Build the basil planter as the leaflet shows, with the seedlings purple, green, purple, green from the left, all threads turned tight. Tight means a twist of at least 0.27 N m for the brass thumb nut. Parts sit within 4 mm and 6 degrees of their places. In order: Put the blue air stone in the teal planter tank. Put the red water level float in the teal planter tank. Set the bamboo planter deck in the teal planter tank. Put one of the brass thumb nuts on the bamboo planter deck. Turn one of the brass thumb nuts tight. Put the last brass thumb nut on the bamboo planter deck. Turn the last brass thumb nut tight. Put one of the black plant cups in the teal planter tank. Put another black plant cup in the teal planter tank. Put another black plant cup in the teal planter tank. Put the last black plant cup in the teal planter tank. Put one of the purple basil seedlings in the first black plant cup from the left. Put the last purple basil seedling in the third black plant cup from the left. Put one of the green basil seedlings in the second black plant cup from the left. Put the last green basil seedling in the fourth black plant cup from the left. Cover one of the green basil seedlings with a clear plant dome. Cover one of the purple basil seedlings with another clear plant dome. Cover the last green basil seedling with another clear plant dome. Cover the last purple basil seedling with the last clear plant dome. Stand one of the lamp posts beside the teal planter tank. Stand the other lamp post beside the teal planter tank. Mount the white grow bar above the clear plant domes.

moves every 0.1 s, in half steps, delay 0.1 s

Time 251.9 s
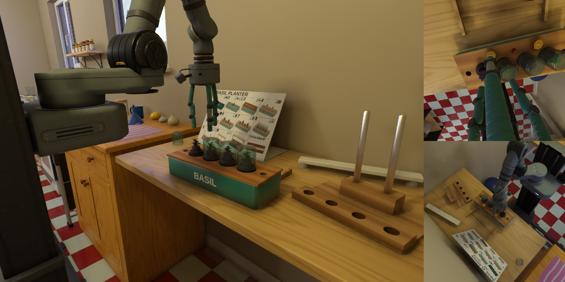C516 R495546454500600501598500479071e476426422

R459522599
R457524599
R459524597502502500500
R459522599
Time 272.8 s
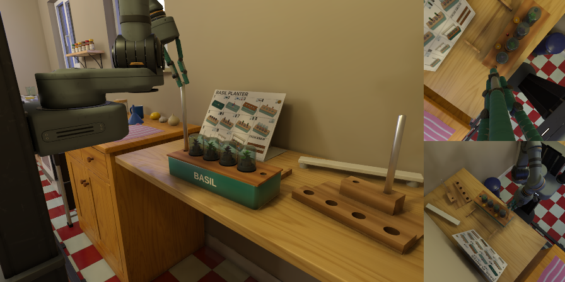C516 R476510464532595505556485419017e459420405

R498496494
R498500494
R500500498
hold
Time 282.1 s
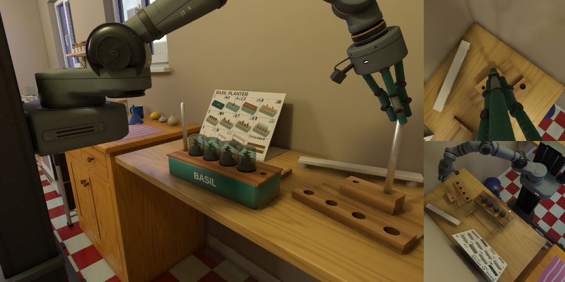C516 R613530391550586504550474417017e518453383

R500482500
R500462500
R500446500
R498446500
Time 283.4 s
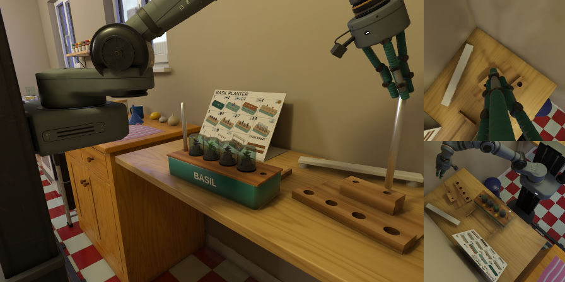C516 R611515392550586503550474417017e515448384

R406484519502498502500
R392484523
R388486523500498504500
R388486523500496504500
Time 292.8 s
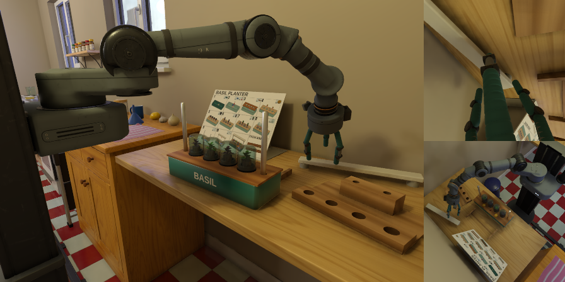C516 R599577451524587543456549425085e530490406

R518540520
R512532516
R508522512
hold
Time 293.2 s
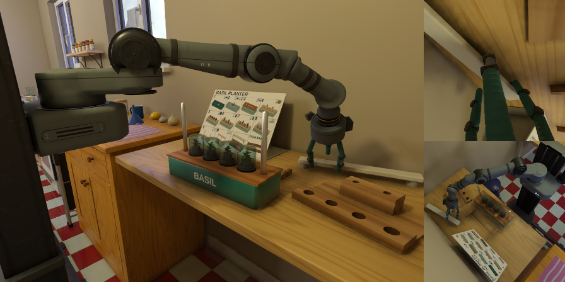C516 R602584454525587543456550425085e531499410

hold
R502500500
R502500502502500500474
R500500502
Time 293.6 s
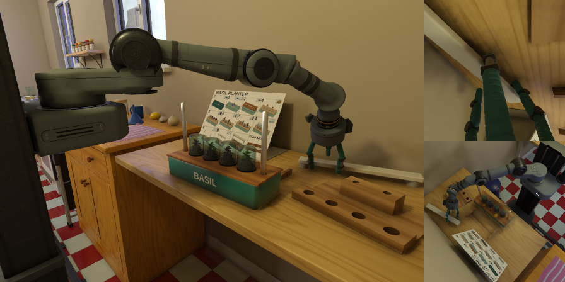C516 R603586455525587543456550425085e530501410

R500500500
hold
hold
hold
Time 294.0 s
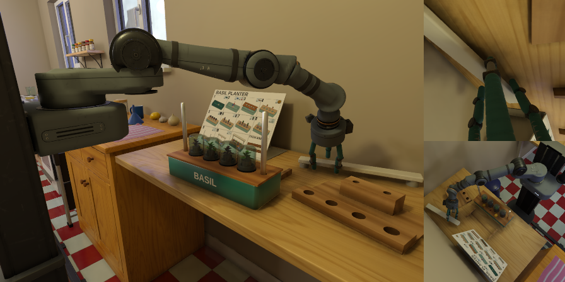C516 R603586455525586544456550426061e531501410

hold
hold
hold
R500500500500500500526
hold
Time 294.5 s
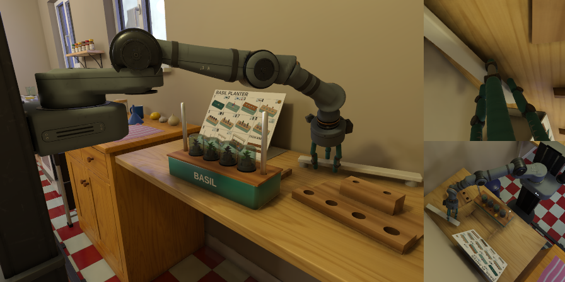C516 R603586455525586544456550425059e531501410

hold
hold
hold
hold
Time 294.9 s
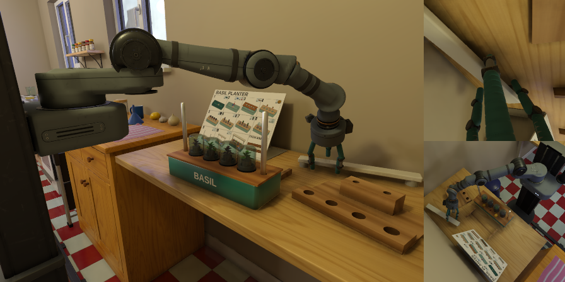C516 R603586455525586544456550426085e530501410

hold
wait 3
R496482492
R488462482
R472442474
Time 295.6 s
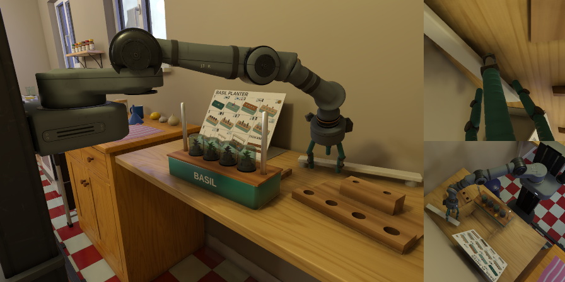C516 R602582453525586544456550425085e530495408

R456432475500500500500e476400462
R448436485e468414468
R448450495
R460468502
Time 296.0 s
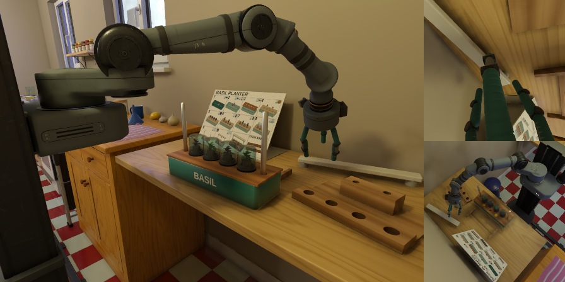C516 R593570450526586543457551426085e526479402

R474482502
R488492502
R496498500
hold
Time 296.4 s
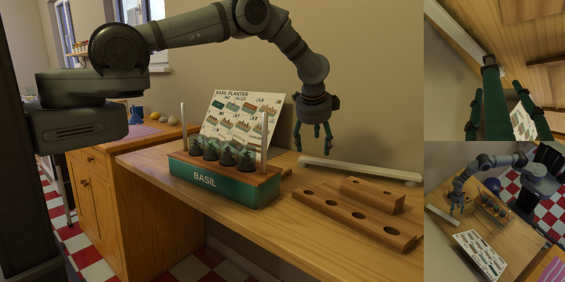C516 R589566450526586544457551426085e522472401

hold
R518516504
R536532506
R552550511500502500500
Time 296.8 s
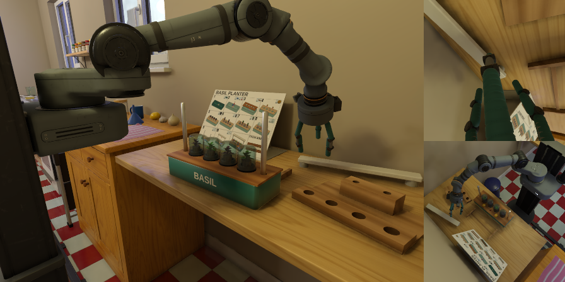C516 R591568450525586544457550425085e523474401

R560560515500504500500
R546560519
R526554524
R514542522
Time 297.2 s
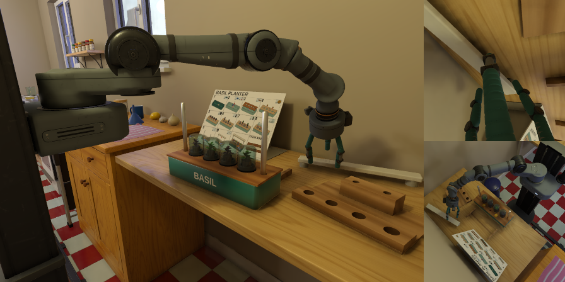C516 R601580454525587543455550426085e530491407

R510530514
R508514508
R504504502
hold
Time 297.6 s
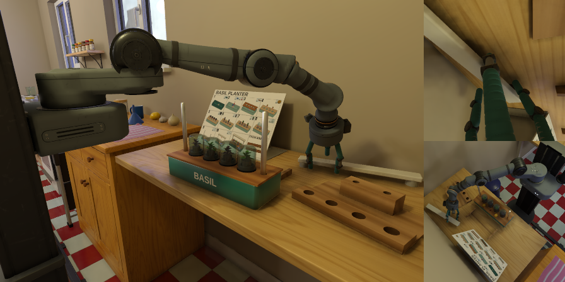C516 R603586457526586543455550426085e530501411

R500500500500500500474
hold
hold
hold
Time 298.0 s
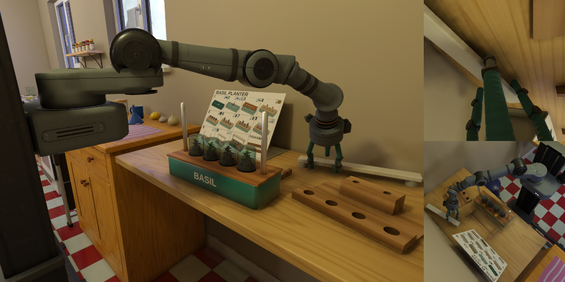C516 R603586457526586543455550426071e530501411

hold
hold
hold
hold
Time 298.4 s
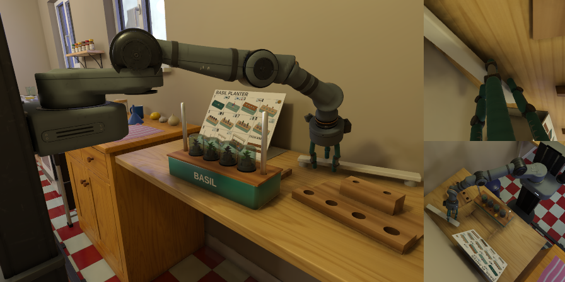C516 R603586456526586543455550426059e530501411

R500502500498500500526
hold
R500502500500500500500
hold
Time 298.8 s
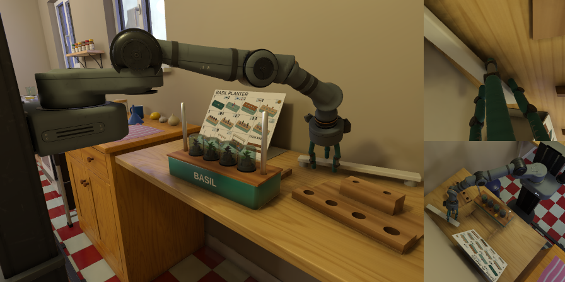C516 R603586457526587543455550426071e530501411

hold
R500498500
hold
hold
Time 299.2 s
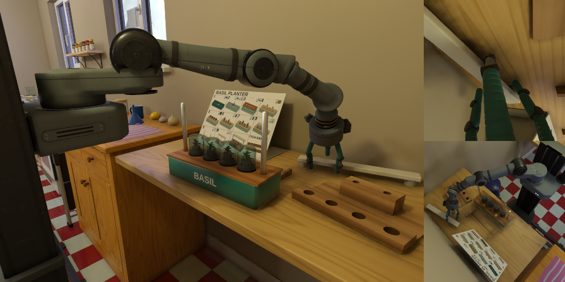C516 R603586456526587543455550426085e530501411

hold
R496482492
R488464484
R472442474
R456430475
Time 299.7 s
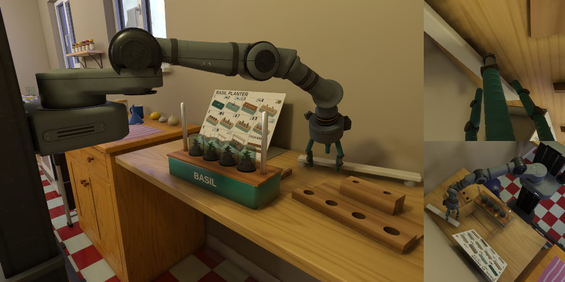C516 R601581454526587543455550426085e529489407

R448434485e468414468
R448450499e468432482
R460470502e478454492
R474482502e484472494
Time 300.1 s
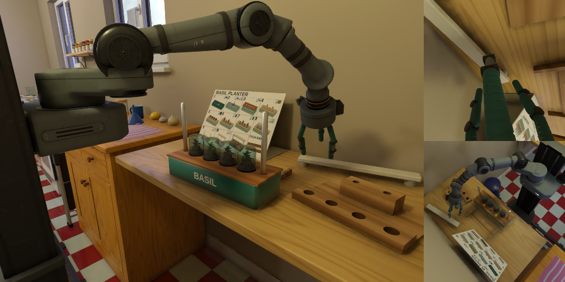C516 R592569452527586543455551426085e524475403

R488492500
hold
hold
R500500502
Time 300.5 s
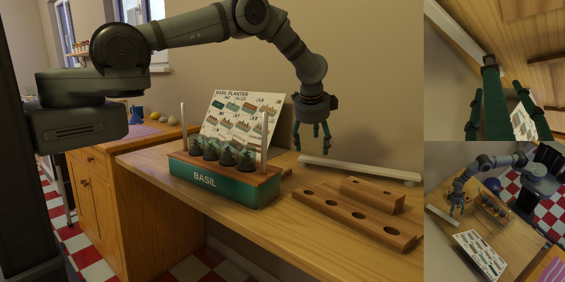C516 R588566452526586543455550426085e522472402

hold
hold
R518514502
R536532506
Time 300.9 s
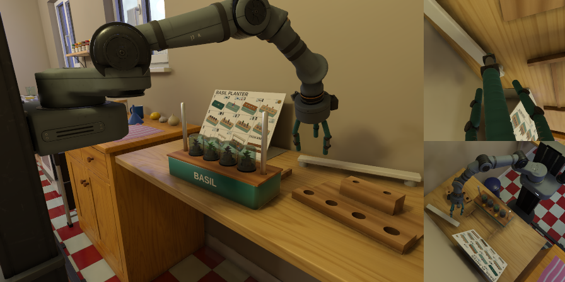C516 R590567452526586543455550426085e523473403

R554552509500502500500
R562560513
R546560517
R526554522
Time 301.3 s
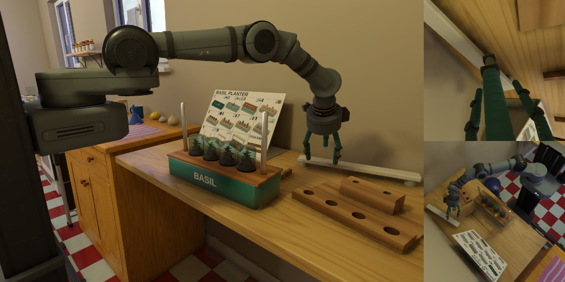C516 R601579455525587543454550426085e530491408

R516542520
R512528516500502498500
R506516508
hold
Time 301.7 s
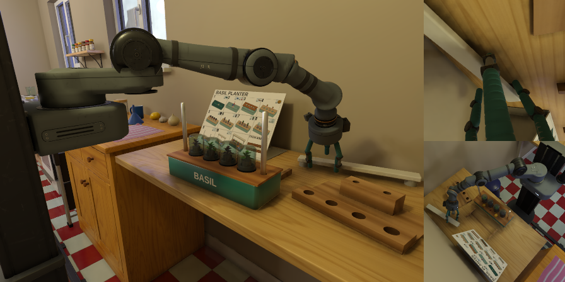C516 R603585458526587543454550426085e530500412

hold
R502498500500500500474
hold
hold
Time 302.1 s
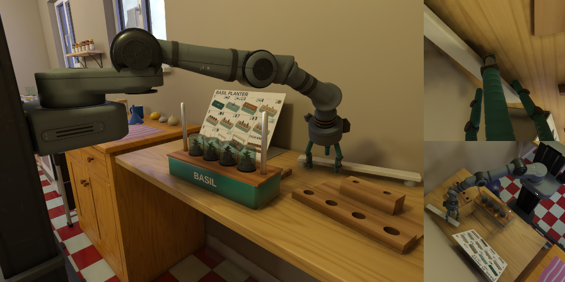C516 R603586458526587543454550427084e530501412

hold
hold
hold
hold
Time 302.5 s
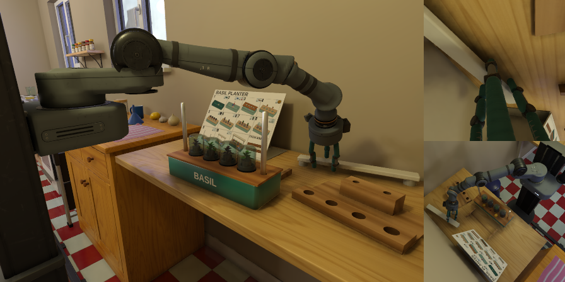C516 R603586458526587543454550427059e530501413

hold
hold
hold
R498502500500500500525
hold
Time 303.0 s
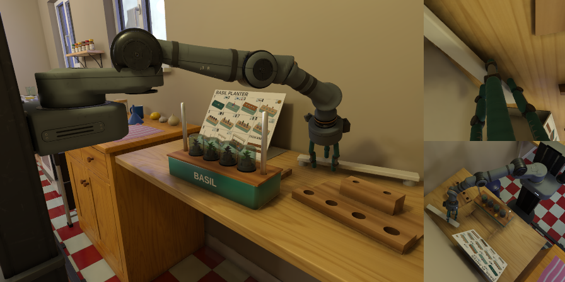C516 R603586458526587543454550427059e530501412

hold
hold
hold
hold
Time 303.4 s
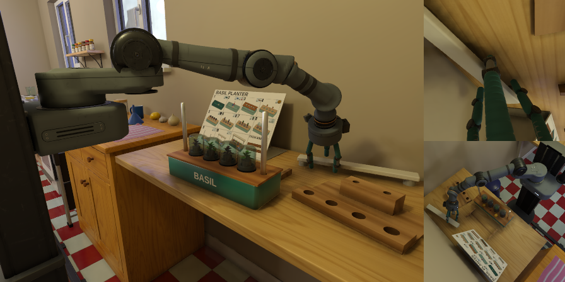C516 R603586458526587543454550427081e530501412

hold
hold
R496482492
R490462482
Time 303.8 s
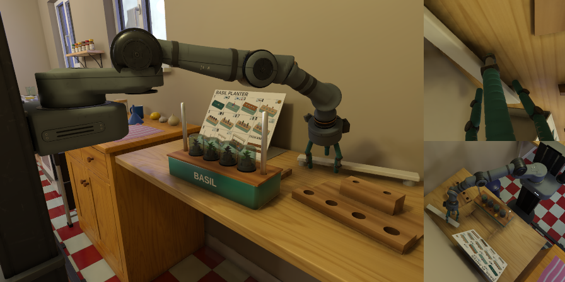C516 R603585458526587543454550427084e530499412

R474440476
R456430477
R446436487e470412470
R446452497
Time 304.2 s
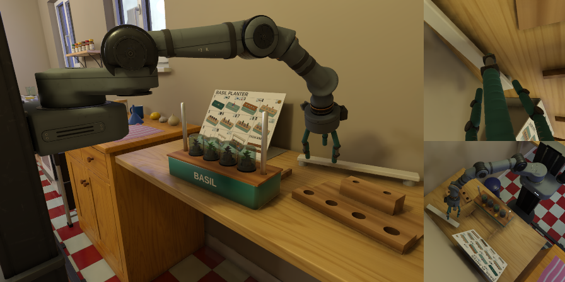C516 R596573453527586543454551427084e528483406

R458468505
R474482502
R488492502
hold
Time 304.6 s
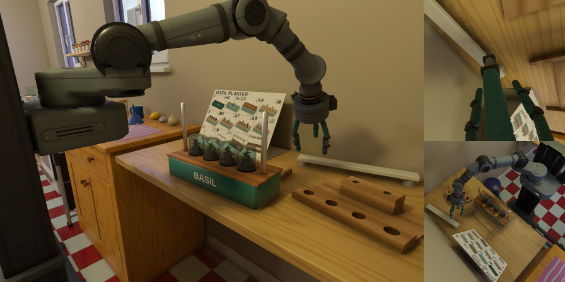C516 R589566453527586543454550427084e522472403

hold
hold
R518514502
R536532506500502500500
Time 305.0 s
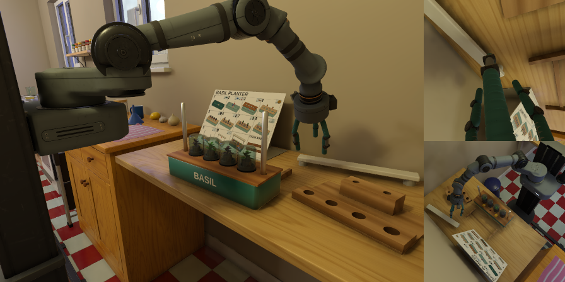C516 R589566454526586543454550427084e522472403

R552552509
R560560513500502500500
R546560517
R528554522
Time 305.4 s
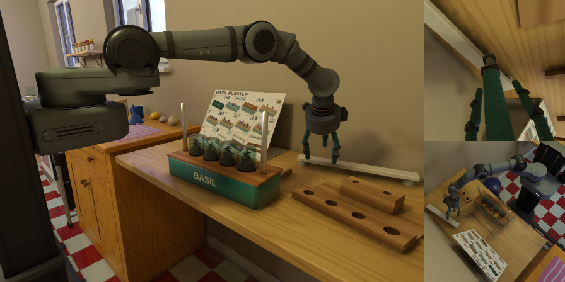C516 R600577455526587542453550427084e529486408

R516542520
R510528516
R506516508
hold
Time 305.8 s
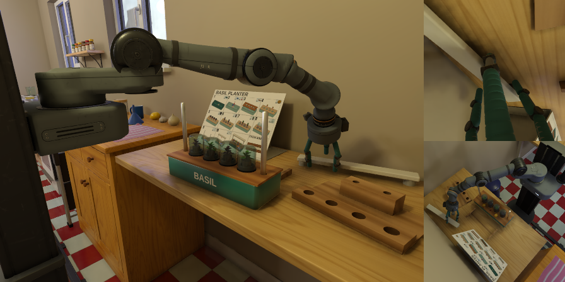C516 R602586459526587542453550427084e530500413

hold
R502498500500500498475
hold
hold
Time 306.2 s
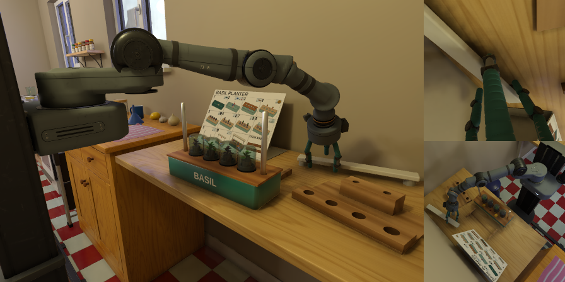C516 R603586459527586542453550427081e530501413

hold
hold
hold
hold
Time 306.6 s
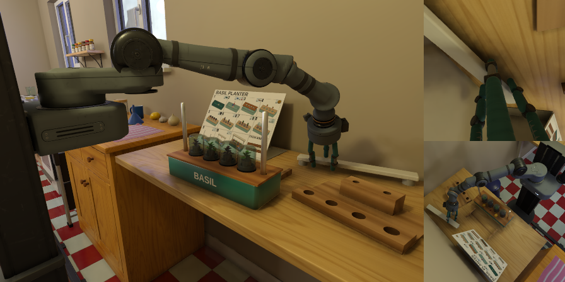C516 R603586459527586542453550427059e530501413

hold
R500502500500500500525
hold
hold
hold
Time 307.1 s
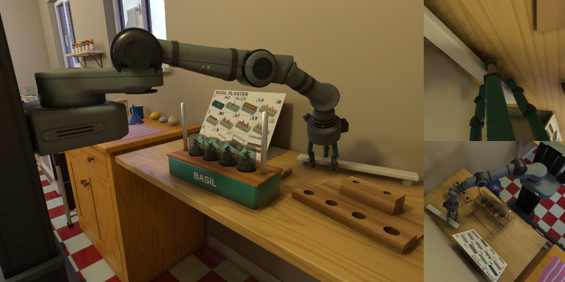C516 R603586459527586542453550427069e530501413

hold
hold
hold
hold
R496500506496502502500
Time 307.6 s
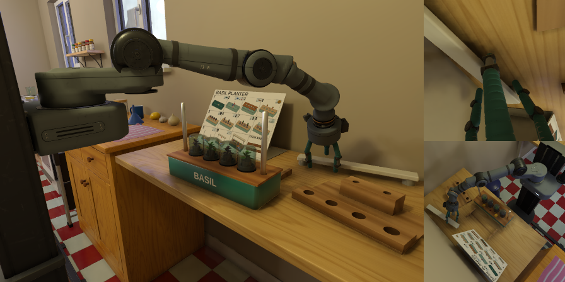C516 R603586459527586542453550427084e530501413

R492502512494502504500
R488502518494502504500
R490504514494502504500
R492504510494502504500
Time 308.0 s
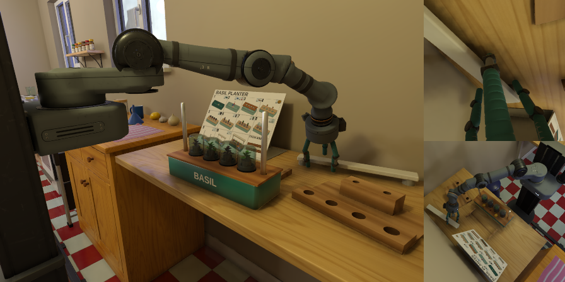C516 R601586462526589539451547426084e529501418

R494508506
hold
hold
hold
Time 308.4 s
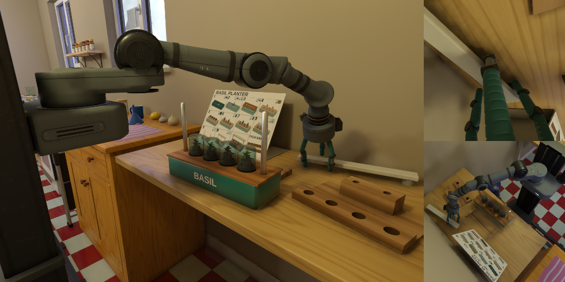C516 R600587463525590537450544426084e529502420

R500500500498500500475
hold
R500500502500500500500
R500500500
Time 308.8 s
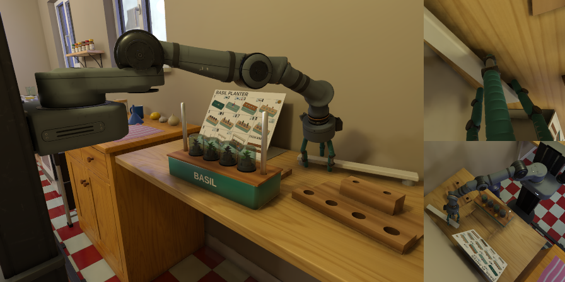C516 R600587463524590536450543425076e529502420

hold
hold
hold
hold
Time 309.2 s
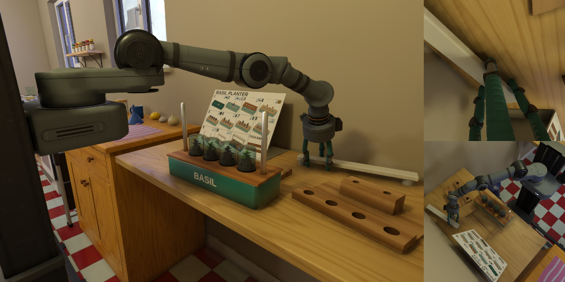C516 R600587463525590536450544425066e529502420

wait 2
R496484500
R490468500
R472456500
R450456499500502500500
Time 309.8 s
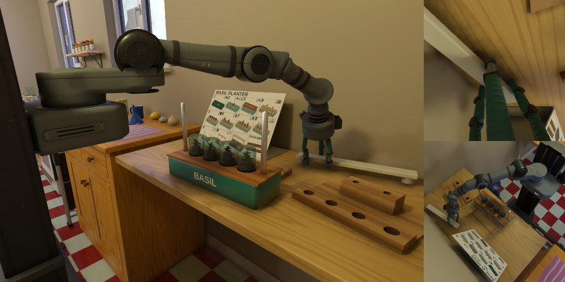C516 R599584463524590536450544426065e529496419

R430452497500504500500e472400482
R416448497
R406444497498502502500
R406444497498502502500
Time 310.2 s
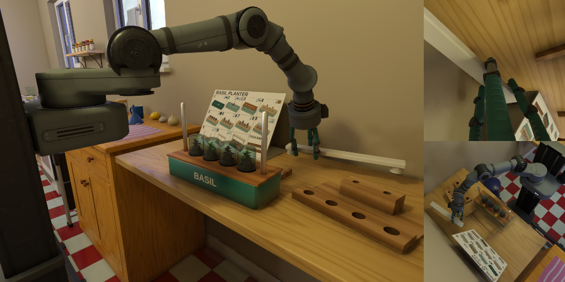C516 R586574463526589536448545427065e523474416

R406444499500502502500
R408444499
R408444499500502502500
R408446499498502502500
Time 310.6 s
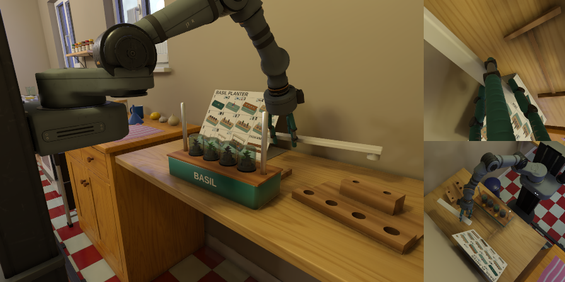C516 R566562463527589536447545428065e510455413

R408446499498502502500
R408444501
R408444499498502502500
R408446499498502502500
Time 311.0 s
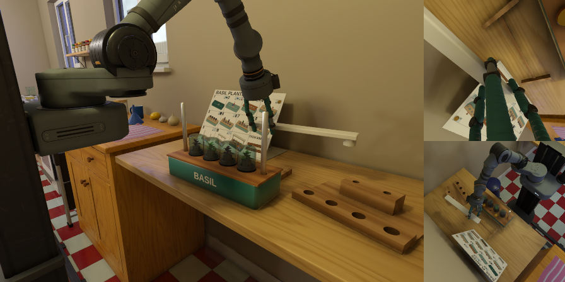C516 R544548462528590535445545430065e492436411

R410446501498502502500
R410444501498502502500
R408446501498502500500
R408448501498502500500
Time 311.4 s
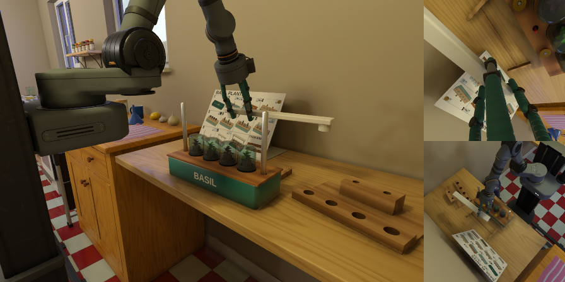C516 R524535462528590534443544431065e474423409

R410450501498502502500e404480473
R416454501498502502500e429492449
R426454499e453500437
R434456499500502500500e469506436
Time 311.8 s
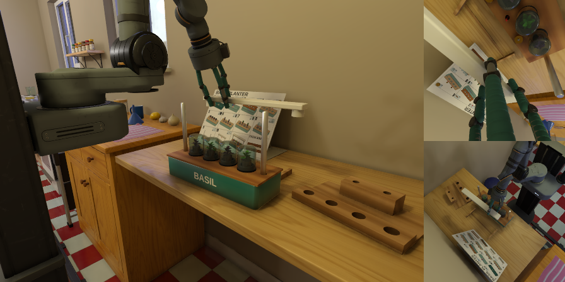C516 R506525462529590533441544432065e457420399

R442464501e481506448
R458474503498500502500e494506468
R474484502e500504482
R490492502498500500500e502502494
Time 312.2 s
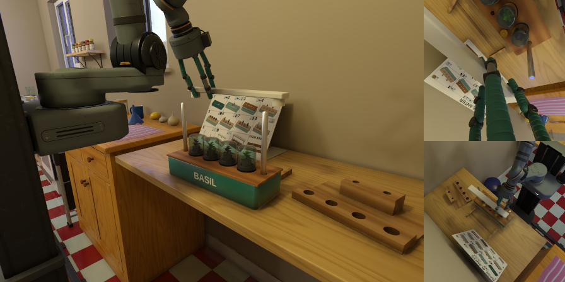C516 R495518462529590533440544433065e454421391

hold
hold
hold
R492498488e508500484
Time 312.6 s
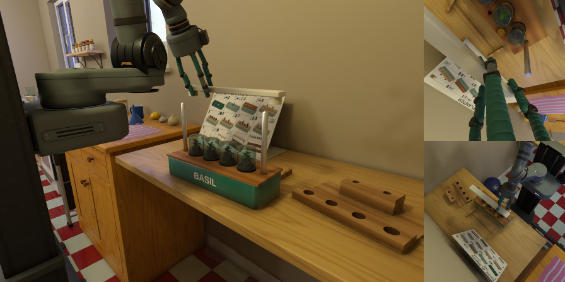C516 R494517462529590533440544433065e455421390

R484500476e516500468
R476500466e518500460
R474500464e517500458
R472500466e516500462
